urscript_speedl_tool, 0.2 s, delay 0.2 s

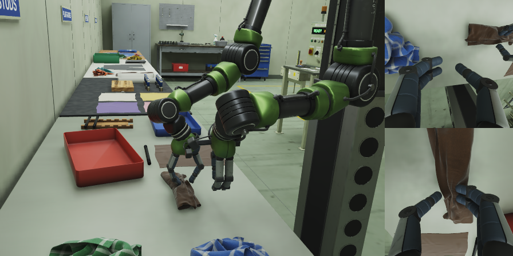R -7 460 976, 1 100 0, -97 1 -23, 26, tips 0 -22 145, 12 21 147, -12 21 147. L 78 364 774, -3 98 21, -17 -21 96, 25, tips 0 21 146, 12 -20 146, -12 -20 147. Base. Camera 1316, 1 29 96, 100 -4 0

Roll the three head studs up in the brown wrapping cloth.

speedl(in_tool([-0.001, -0.003, -0.040, -0.13, 0.03, 0.00]), a=5) # right
rq_move(202) # right
set_thumb([0.000, 0.000, 0.000]) # right
set_index([0.000, 0.000, 0.000]) # right
set_middle([0.000, 0.002, -0.005]) # right
speedl(in_tool([0.049, 0.042, 0.035, 0.07, 0.03, -0.02]), a=5) # left
rq_move(194) # left
set_thumb([0.000, 0.007, 0.000]) # left
set_index([0.000, -0.007, 0.000]) # left
set_middle([0.000, -0.007, 0.000]) # left
set_base([0.000, 0.000, 0.00])
